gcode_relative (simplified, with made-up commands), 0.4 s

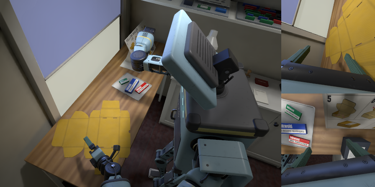R 296 -634 167, 0 0 -100, 0 -100 0, 110. L 480 128 137, 67 -65 -35, -39 10 -92, 110. Base. Camera 256 494 987, 3 -67 -74, -99 -14 8

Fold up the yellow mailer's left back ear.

T2 G91 G1 X-0.6 Y29.0 Z-18.2 A-6.3 B8.8 C11.7 S110.0
